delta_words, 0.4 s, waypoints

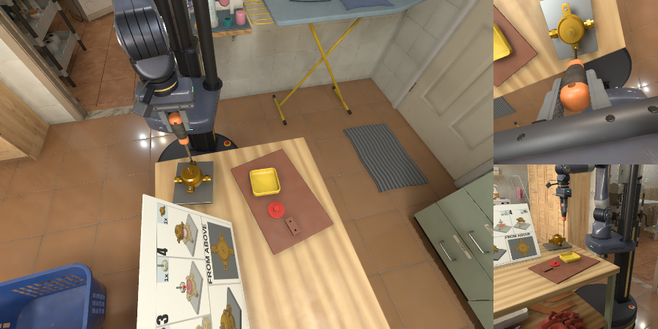R -170 420 382, 0 100 2, -99 0 -11, 31. Base. Camera 1507, 0 84 54, 100 0 0

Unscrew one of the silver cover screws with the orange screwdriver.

R left 1 up 4 cw 44 close 10 B500500500
